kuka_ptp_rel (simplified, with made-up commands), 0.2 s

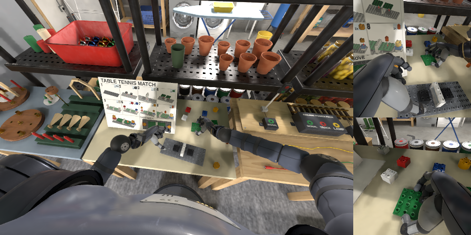R joints 49 31 -94 82 6 -18 113, 534 -15 765, -3 63 -78, 100 5 0, 36, tips 17 11 112, 16 80 111, 6 44 71, -10 40 63, -21 40 57. L joints -25 21 -4 126 46 -48 25, 371 123 867, 4 -71 -70, -100 -5 0, 55, tips 15 1 124, 15 -94 126, 6 -44 74, -10 -40 65, -22 -40 58. Torso joints 756. Camera 119 16 1455, 55 12 -83, 22 -98 0

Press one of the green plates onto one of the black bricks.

R: PTP_REL {A1 0.98, A2 0.93, A3 -0.38, A4 2.36, A5 0.96, A6 -1.41, A7 -0.25}
R: GRIP(20.5)
L: PTP_REL {A1 0.14, A2 1.91, A3 5.67, A4 0.58, A5 3.90, A6 -1.34, A7 2.09}
L: GRIP(54.9)
L: SET_little({little_x 0.5, little_y 0.4, little_z 1.0})
